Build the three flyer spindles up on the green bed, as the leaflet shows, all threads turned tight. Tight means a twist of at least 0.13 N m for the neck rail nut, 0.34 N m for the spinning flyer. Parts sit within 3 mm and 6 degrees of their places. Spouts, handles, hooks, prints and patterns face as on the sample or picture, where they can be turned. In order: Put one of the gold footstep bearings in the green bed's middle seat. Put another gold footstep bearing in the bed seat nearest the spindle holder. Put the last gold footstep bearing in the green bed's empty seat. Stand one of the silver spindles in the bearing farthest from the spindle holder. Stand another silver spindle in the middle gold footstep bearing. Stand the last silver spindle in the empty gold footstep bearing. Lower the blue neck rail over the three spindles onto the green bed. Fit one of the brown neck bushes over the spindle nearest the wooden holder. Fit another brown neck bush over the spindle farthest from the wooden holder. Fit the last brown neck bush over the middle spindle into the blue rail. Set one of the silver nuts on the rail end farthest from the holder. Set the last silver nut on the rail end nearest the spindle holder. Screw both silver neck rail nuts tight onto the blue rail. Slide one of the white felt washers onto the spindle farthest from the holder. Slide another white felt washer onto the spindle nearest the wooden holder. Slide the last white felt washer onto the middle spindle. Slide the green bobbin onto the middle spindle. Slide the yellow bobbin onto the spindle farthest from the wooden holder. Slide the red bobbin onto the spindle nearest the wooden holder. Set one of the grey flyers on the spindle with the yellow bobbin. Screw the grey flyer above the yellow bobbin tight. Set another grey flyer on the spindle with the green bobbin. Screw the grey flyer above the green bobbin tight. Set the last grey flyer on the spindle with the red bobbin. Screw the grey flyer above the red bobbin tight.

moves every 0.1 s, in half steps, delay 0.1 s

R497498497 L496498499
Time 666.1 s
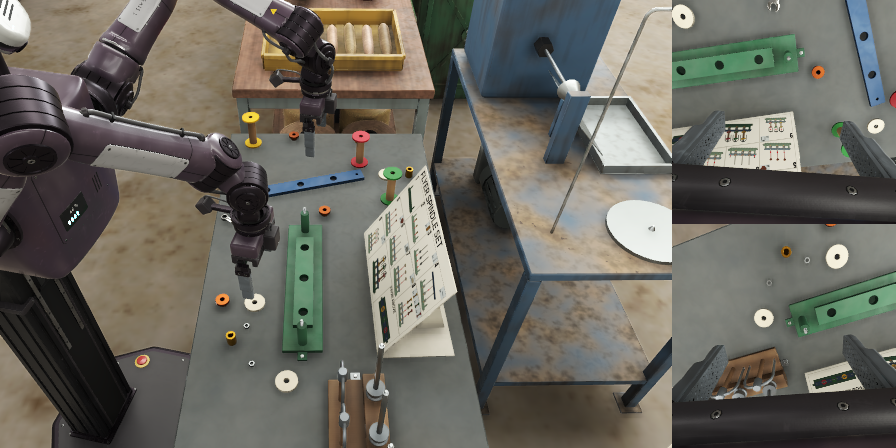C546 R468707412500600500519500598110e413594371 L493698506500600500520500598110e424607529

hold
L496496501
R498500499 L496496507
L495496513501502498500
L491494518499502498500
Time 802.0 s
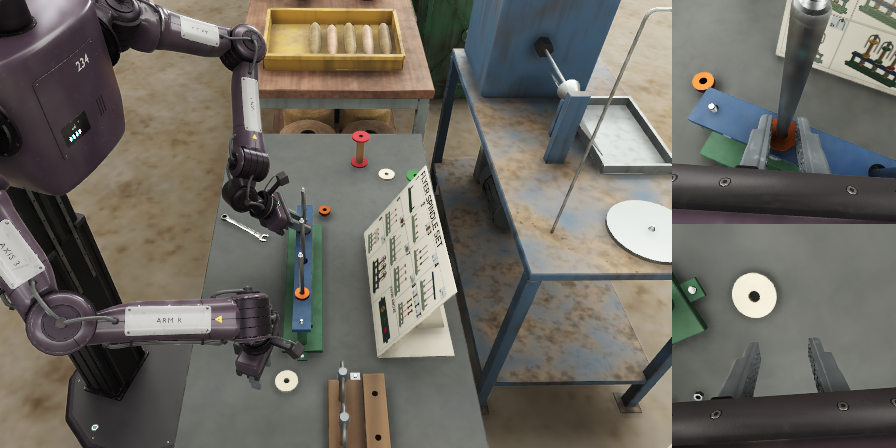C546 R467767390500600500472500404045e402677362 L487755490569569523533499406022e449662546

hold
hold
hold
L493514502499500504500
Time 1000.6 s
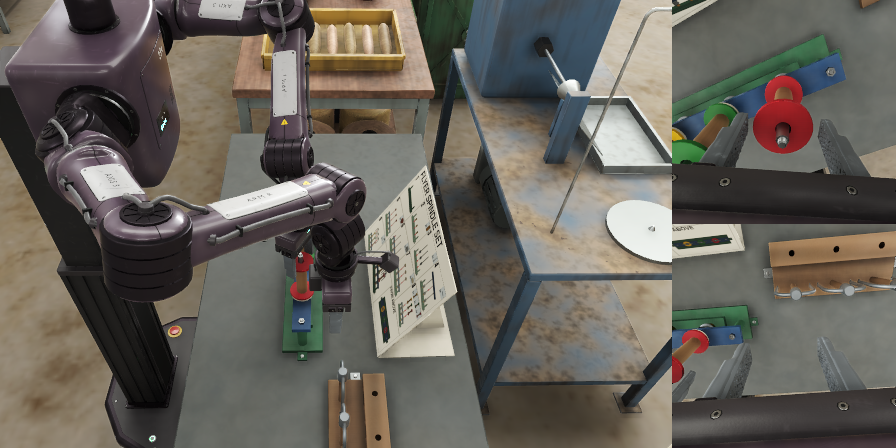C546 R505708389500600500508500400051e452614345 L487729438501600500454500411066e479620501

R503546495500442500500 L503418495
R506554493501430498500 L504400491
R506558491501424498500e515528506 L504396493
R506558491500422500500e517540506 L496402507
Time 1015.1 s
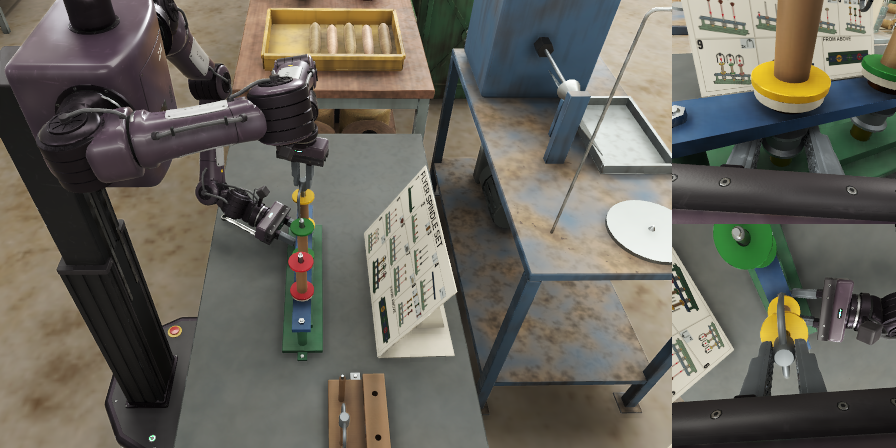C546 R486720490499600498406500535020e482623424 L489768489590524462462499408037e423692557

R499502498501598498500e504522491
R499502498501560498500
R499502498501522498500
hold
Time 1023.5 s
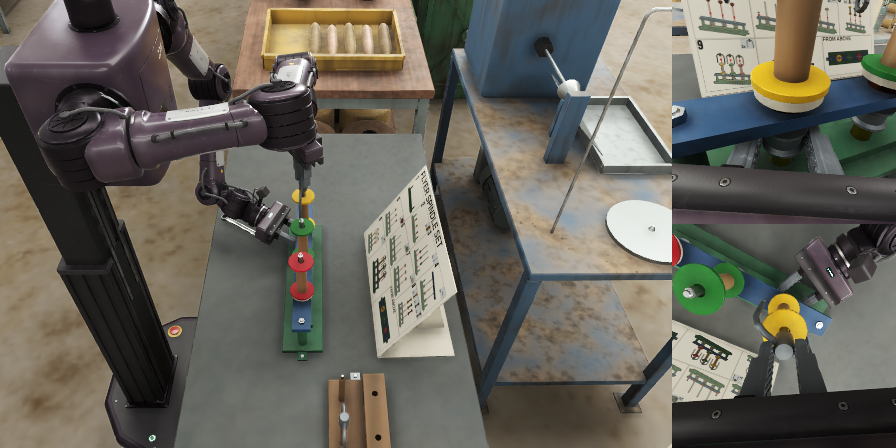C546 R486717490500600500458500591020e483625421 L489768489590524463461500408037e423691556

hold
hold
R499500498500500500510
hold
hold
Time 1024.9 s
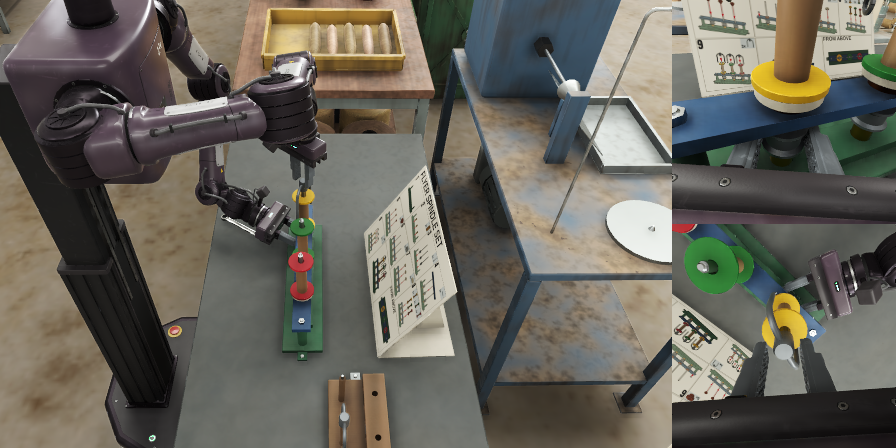C546 R486717490500600500413500549030e482618423 L489768489590524463462500408037e423691557

R501496498500398500500
R499498498500398500500e490466514
R498498499502398501500
R498498499502400501500
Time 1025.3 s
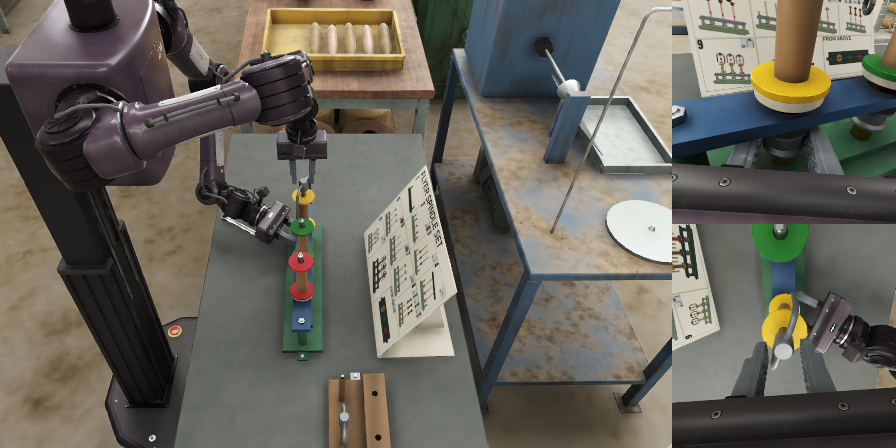C546 R486717490500600499404500474030e480611426 L489768489590524463462500408037e423691556

R499500498500400500500e485468517
R497500497500398500500e491480512
R499498498501398498500e497492503
R499498498501398498500e499498502
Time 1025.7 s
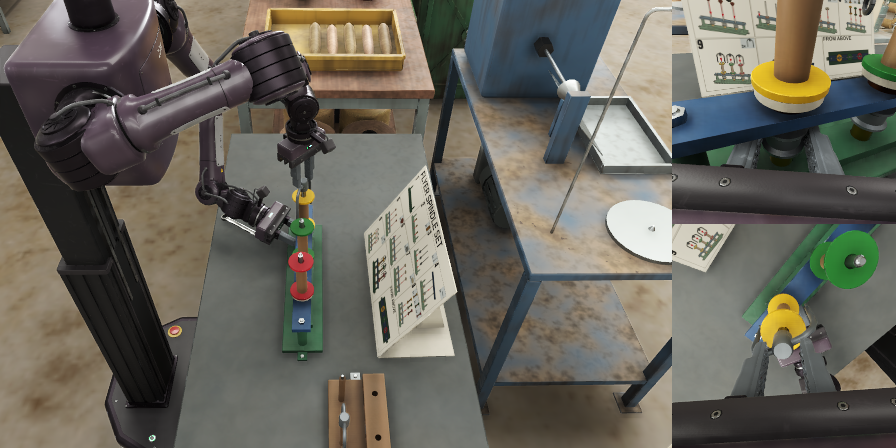C546 R486717490500600500449500414030e478606428 L489768489590524463462500408037e423691556

R499498498500400500500e502506499
R498500499500400500500
R499500498502398501500e498496501
R499498498502398501500e501502498
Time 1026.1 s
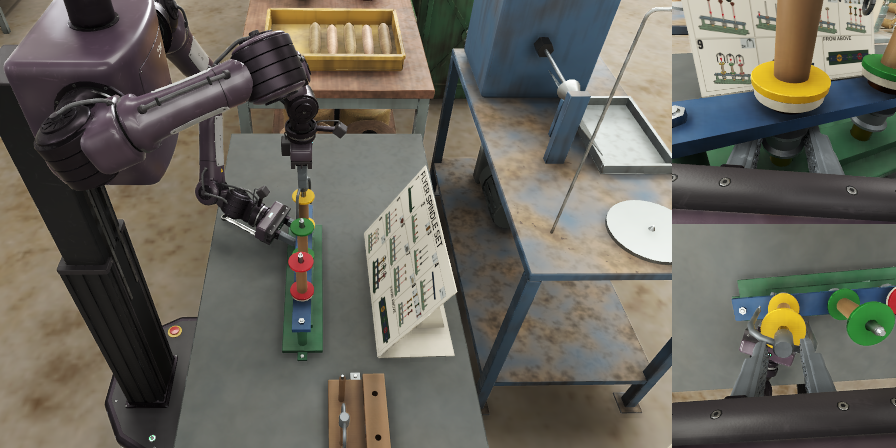C546 R486717490500600500513500401030e477606428 L489768489590524463462500408037e423691556

R499498498500398500500e502504499
R499498498500398500500e502504501
R496500499500398500500e499502502
R496500499500398500500e499502502
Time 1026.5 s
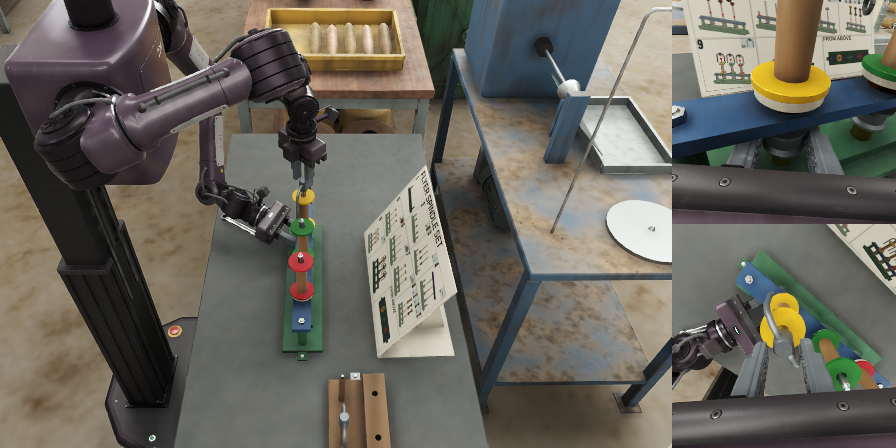C546 R486717490500600500584500446030e478606428 L489768489590524463462500408037e423691556

R498498499502398501500e500500500
R498498499502400501500e500500500
R499498498501400498500e500500500
R499498498501398498500e499500502
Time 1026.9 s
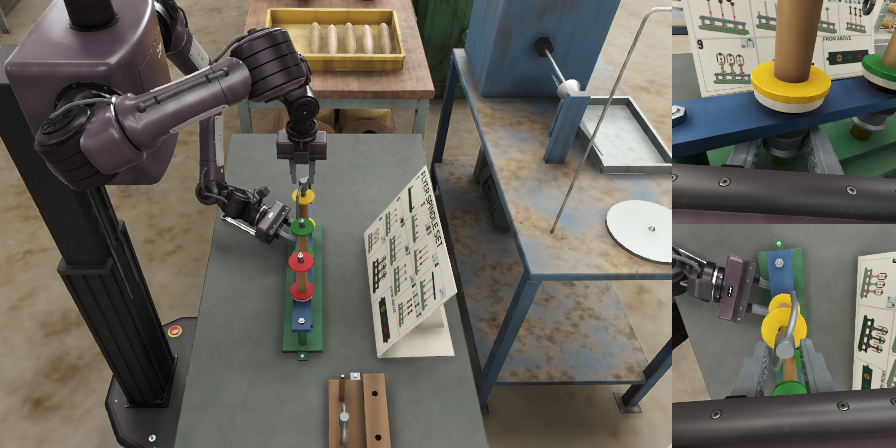C546 R486717490500600500599500511030e477606428 L489768489590524463462500408037e423691556

R499500498500396500500e499500502
R497502497500394500500e499502502
R499502498500410500500e502506499
R499500498500452500500
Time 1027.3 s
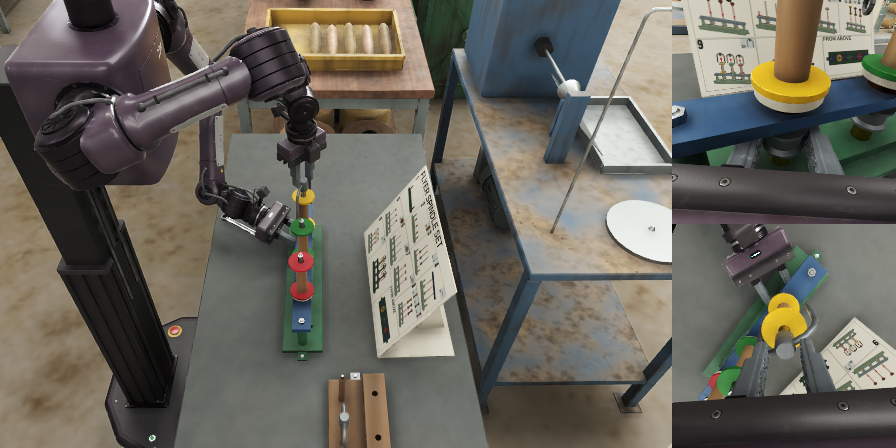C546 R486718490500600500556500583030e477606428 L489768489590524463462500408037e423691556

R498498499500486500500
hold
R499498498500500500470
hold
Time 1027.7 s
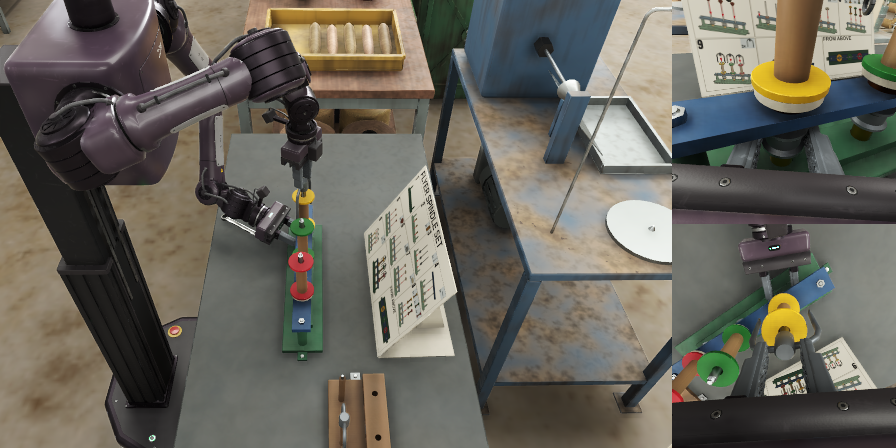C546 R486717490500600500544500590030e477606428 L489768489590524463462500408037e423691556

hold
hold
hold
hold
hold
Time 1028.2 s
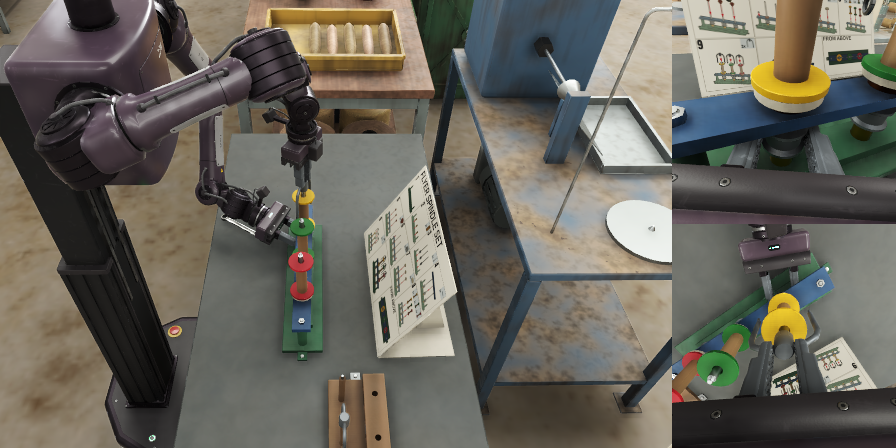C546 R486717490500600500544500590020e477606428 L489768489590524463461500408037e423691556

hold
R497500497500518500500
R496500499500562500500
R498500499500596500500
R499500498500608500500
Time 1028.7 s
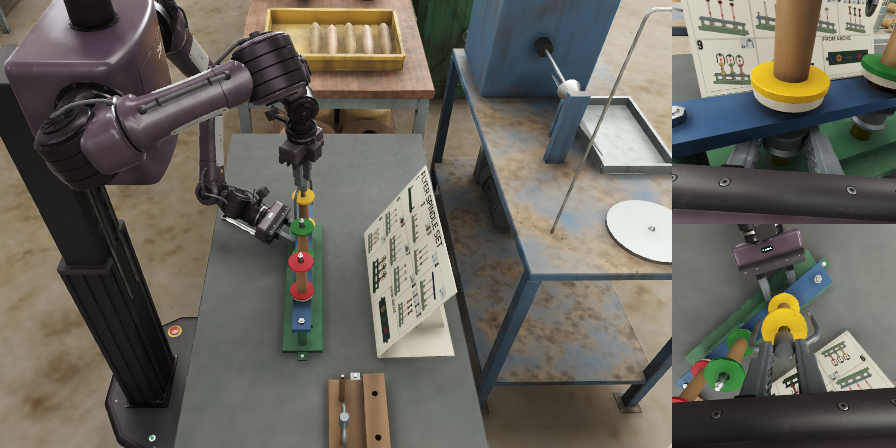C546 R486717490500600500569500572020e479610426 L489768489590523462461500408037e422691556

R499500498500610500500
R499500498500610500500
R499500498500610500500
R499500498501610498500
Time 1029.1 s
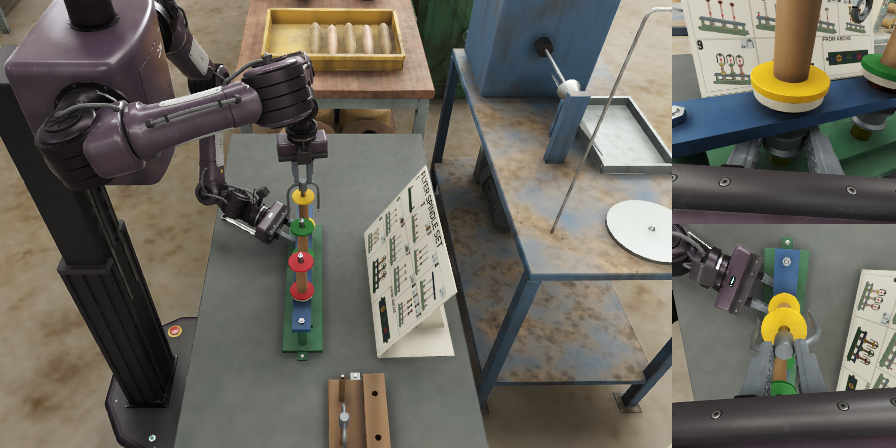C546 R486717490500600500600500497020e482618423 L489768489590524463461500408037e422691556

R499500498501612498500e504522493
R499500498500612500500e503514497
R499500498500610500500e499500504
R499500498501610498500e499500502
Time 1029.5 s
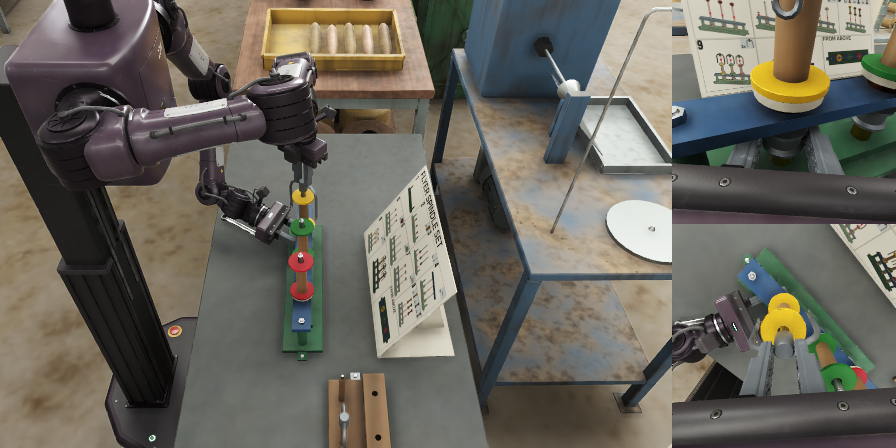C546 R486717490500600500572500431020e482621421 L489768489590524463461500408037e423691556

R497500497499610498500e499502502
R496500499498610499500e498498506
R499500498500610500500e499500504
R499500498500610500500e499498504
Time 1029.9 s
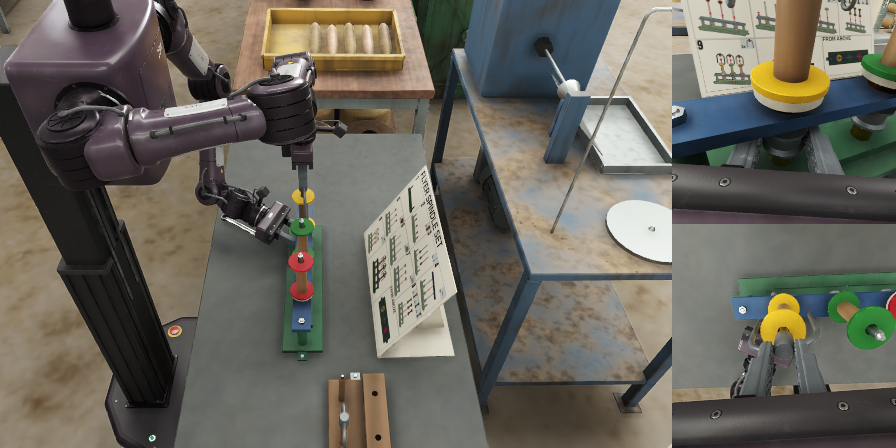C546 R486718490500600500487500401020e482621422 L489768489590524463461500408037e423691556

R499500498500610500500e499502502
R496500499500612500500e499502502
R496500499500612500500e499500502
R498500499500610500500e499500502
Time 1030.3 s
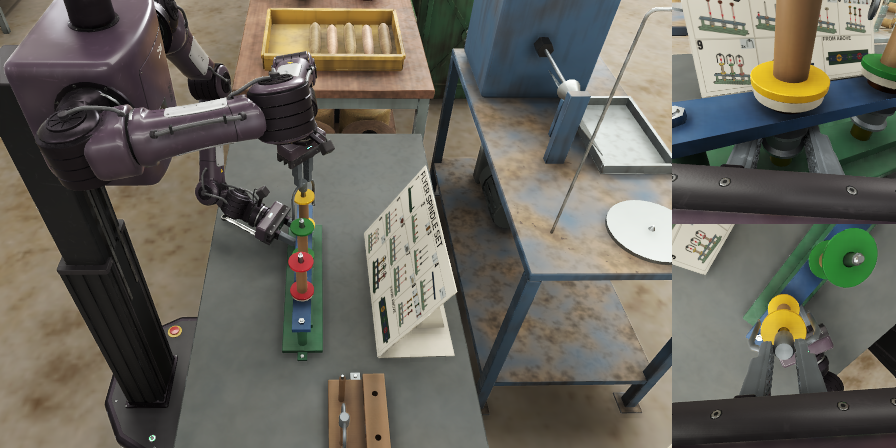C546 R486718490500600499417500444020e482620422 L489768489590524463461500408037e422691556

R499500498500610500500e500500500
R499500498501610498500e501506498
R499500498501610498500e500502500
R499500498501610498500e501504498
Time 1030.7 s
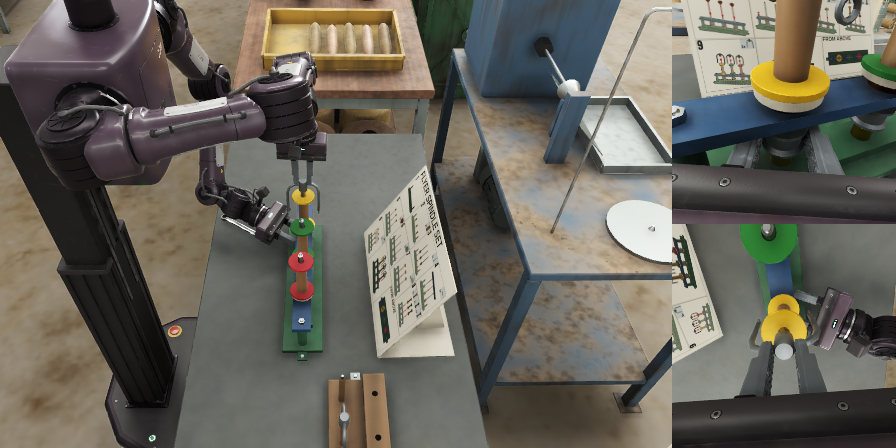C546 R486718490499600500403500524020e482621422 L489768489590523463461500408037e423691556

R499500498500610500500e499500502
R499500498500612500500
R499500498498594499500
R499500498500550500500
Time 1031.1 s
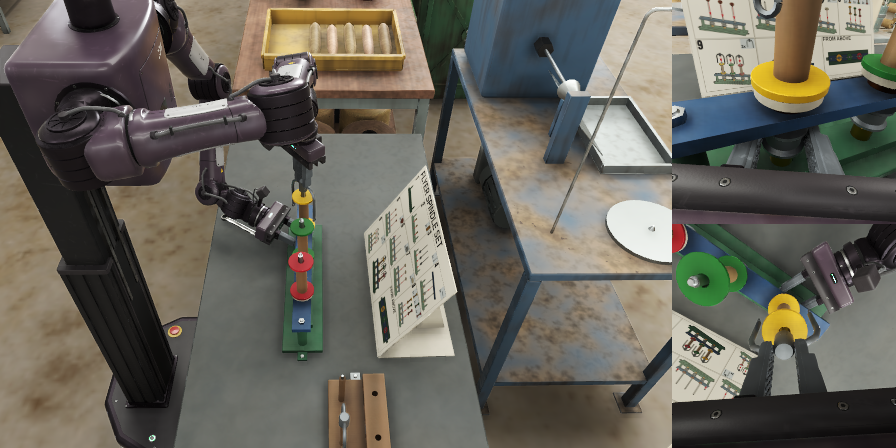C546 R486718490499600500451500587020e483624421 L489768489590524462461500408037e423691556

R499500498500514500500
hold
hold
R497500497500500500510
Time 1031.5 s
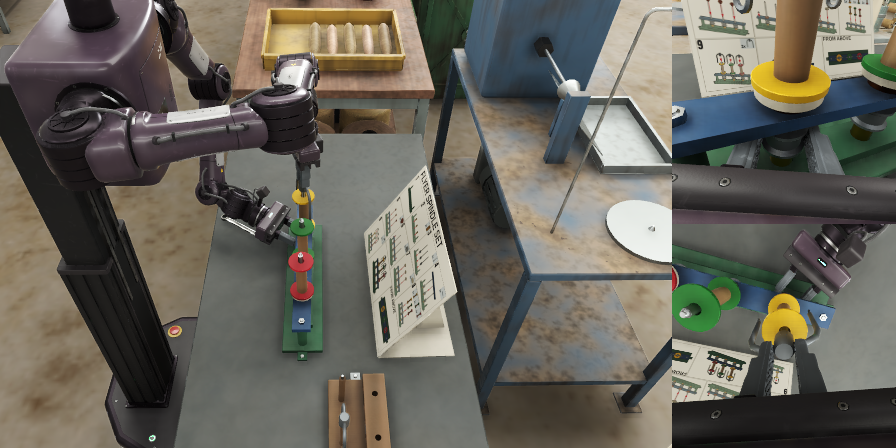C546 R486718490499600500463500593020e483624421 L489768489590524463461500408037e423691556

hold
hold
hold
hold
hold
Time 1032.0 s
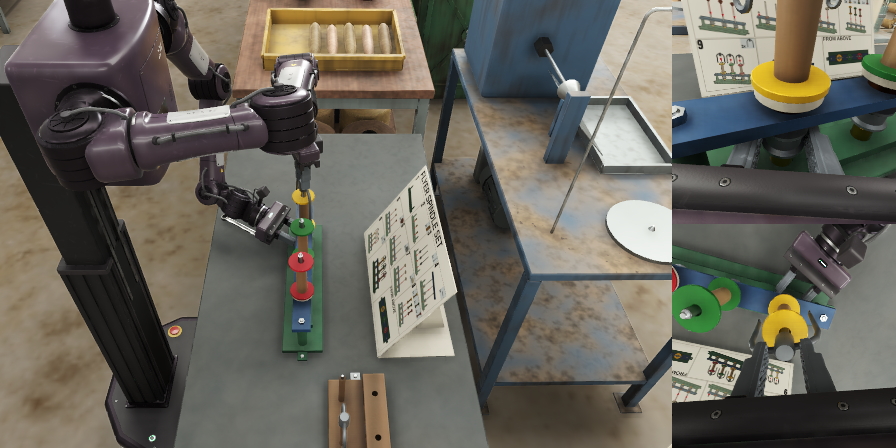C546 R486718490499600500463500593030e483625421 L489768489590524463462500408037e423691556

R498498499501482498500
R498496499501440498500e496474509
R499496498500408500500
R499496498500398500500
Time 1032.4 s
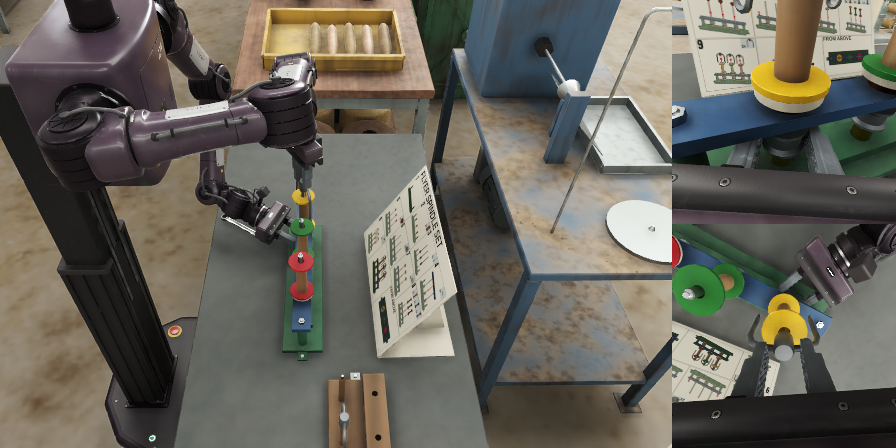C546 R486718490500600500430500572030e482620422 L489768489590524463462500408037e423691557

R498498499500398500500
R499500498500398500500e492468514
R499498498500398500500
R497498497500398500500
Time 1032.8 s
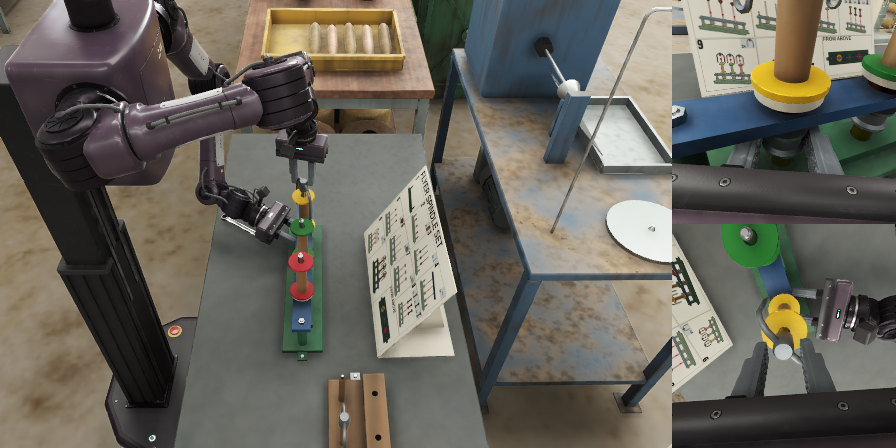C546 R486717490500600499400500502030e480613425 L489768489590524463462500408037e423691556

R499500498502398501500e488468515
R499498498502400501500
R498498499501400498500e491480512
R498498499501398498500
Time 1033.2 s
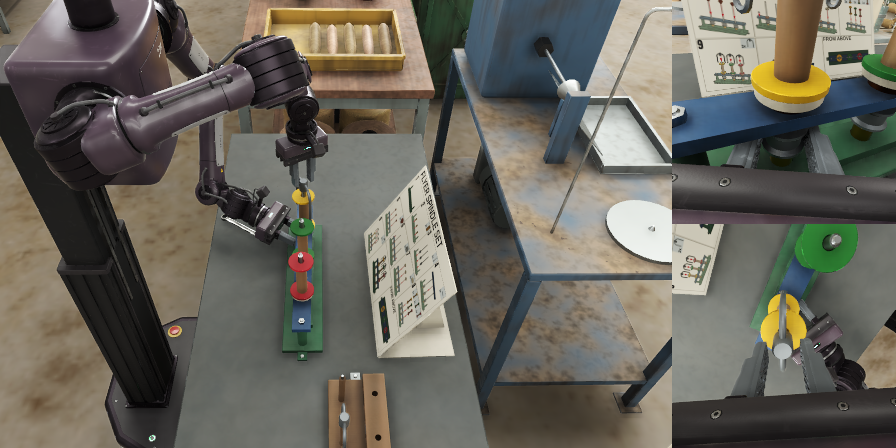C546 R486717490500600500420500440030e478608427 L489768489590524463462500408037e423691556

R499498498500398500500e498496501
R499498498500400500500e503506497
R499500498502400501500e499500502
R499500498500398500500e500500500
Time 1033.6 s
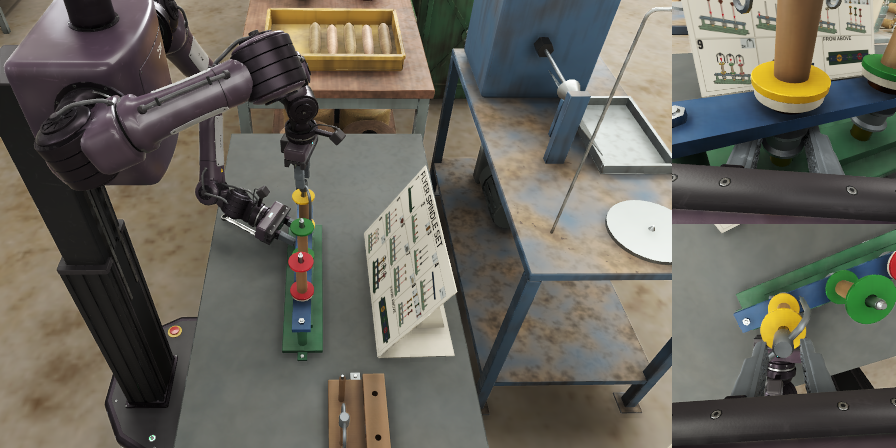C546 R486717490500600500485500401030e478607428 L489768489590524463462500408037e423691556

R496498499500398500500e502506499
R498498499500398500500e500500500
R501498498501398498500e500500500
R499500498502400501500e503504497
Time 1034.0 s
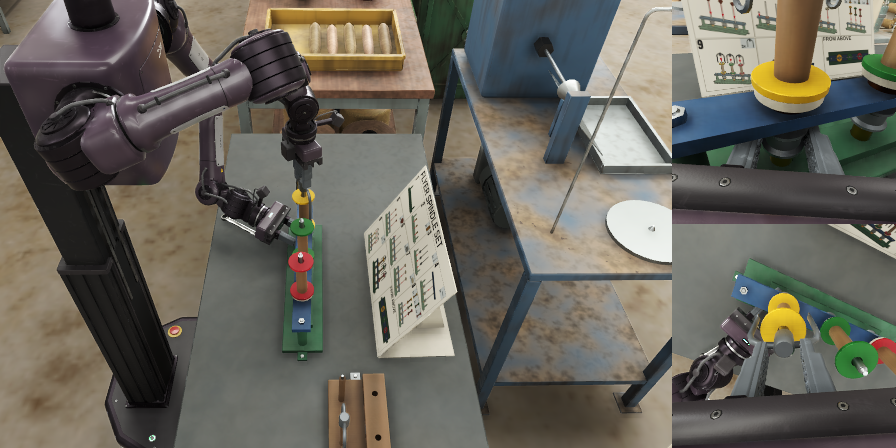C546 R486717490501600500566499425030e478606428 L489768489590524463462500408037e423691556

R497500497502398501500e500500500
R499498498500398500500e499500502
R498498499500398500500e499500504
R498500499500398500500e499500502
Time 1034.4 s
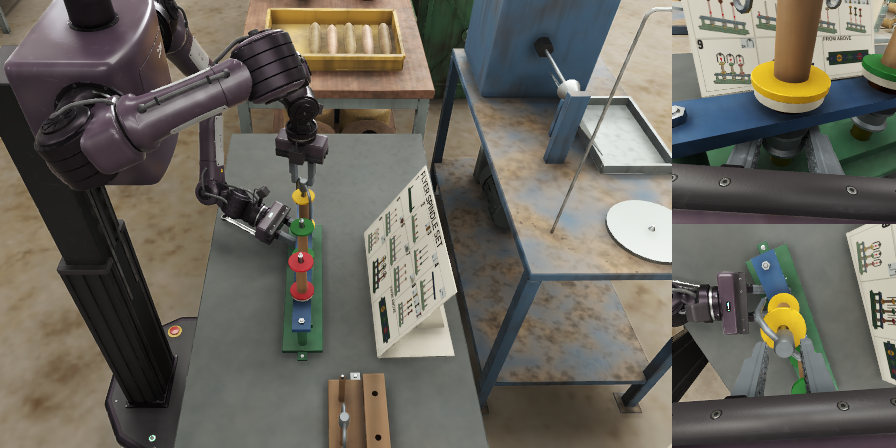C546 R486717490500600500600500492030e478606428 L489768489590524463462500408037e423691556

R499500498501400498500e500502500
R497498497500400500500e503506497
R497498497500398500500e500500500
R498500499500394500500e499500502
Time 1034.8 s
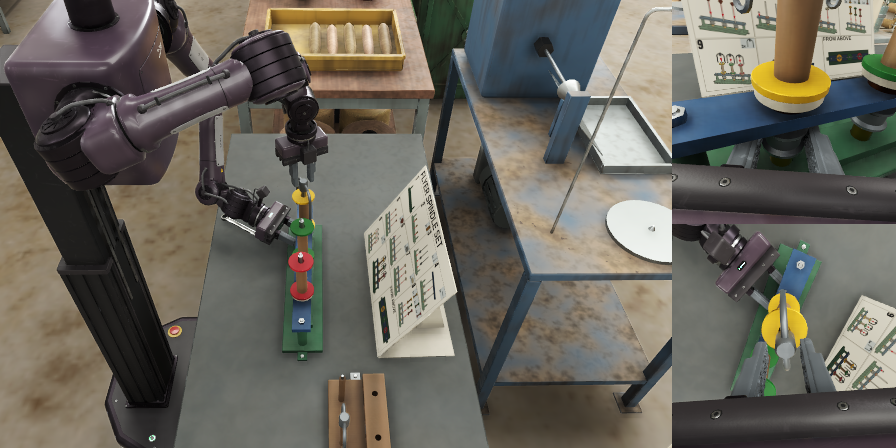C546 R486717490500600500577500564030e478606428 L489768489590524463462500408037e423691556

R498502499500410500500
R498502499500450500500
hold
hold
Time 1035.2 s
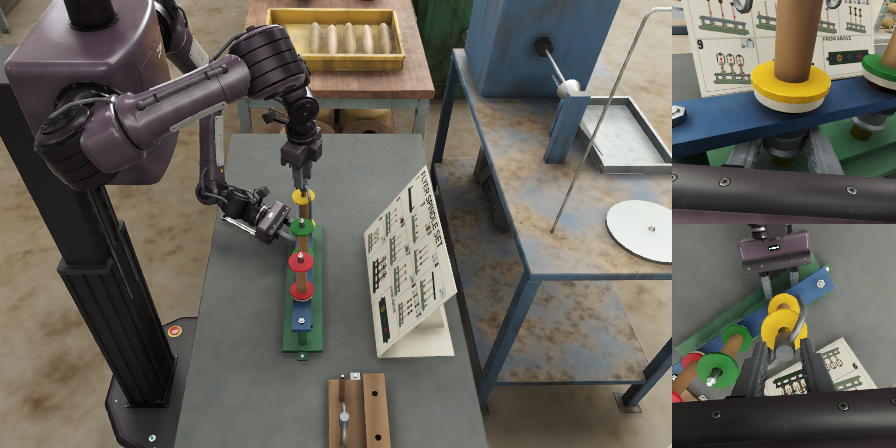C546 R486718490500600500544500590030e477605429 L489768489590524463462500408037e423691556

R499498496500502500470
hold
hold
hold
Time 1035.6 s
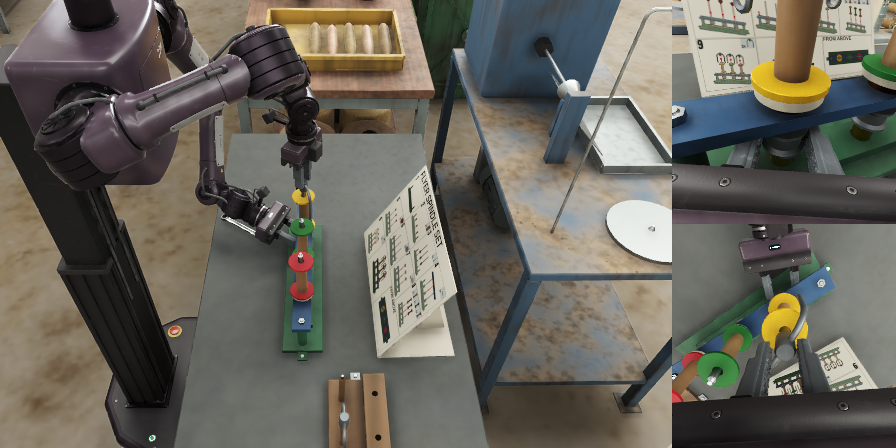C546 R486718490500600500544500590020e477605429 L489768489590524463462500408037e423691556

hold
hold
R499498498500516500500
R499498498500560500500
R498498499500596500500
